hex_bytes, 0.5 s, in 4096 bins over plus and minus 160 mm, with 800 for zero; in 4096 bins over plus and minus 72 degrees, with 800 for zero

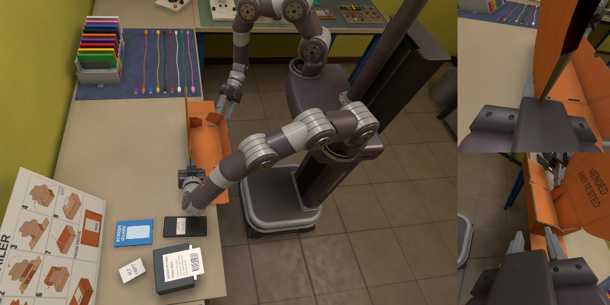R 61 898 801, -30 49 -81, -75 -66 -12, 45. L -60 900 545, -13 40 91, 99 5 12, 5. Base. Camera 1709, 8 83 56, 100 -10 0

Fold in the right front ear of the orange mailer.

9387B39777FF803808B437FF8027FB800800800FAC800800800
